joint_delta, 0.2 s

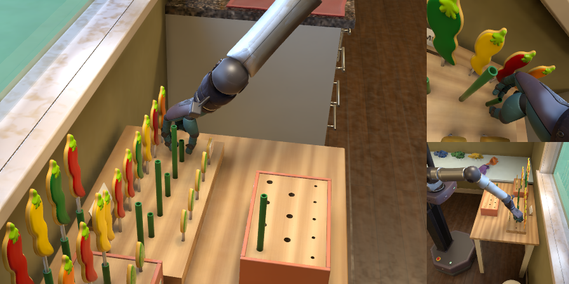R joints 5 76 29 72 75 -30 -83, 704 118 74, 0 0 -100, 99 -14 0, 25, tips 14 27 125, 23 67 125, 6 67 125, -9 40 66, -21 39 60. Torso joints 821. Base. Camera 250 1181 863, 28 -78 -56, -94 -34 2

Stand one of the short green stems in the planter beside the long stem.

R500502501499497500502501t500500500i500500500m500501500r500500500l500500500 B500500500
